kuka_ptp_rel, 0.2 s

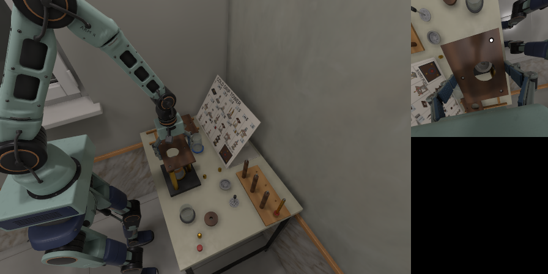R joints -16 32 3 125 -4 24 -78, 395 123 197, -1 0 -100, -99 -17 1, 121. Torso joints 441. Base. Camera 424 -428 874, 12 66 -74, 97 -23 -4

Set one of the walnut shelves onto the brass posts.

PTP_REL {A1 -0.07, A2 1.13, A3 -0.10, A4 -0.05, A5 -0.16, A6 -1.08, A7 0.14}
GRIP(111.6)
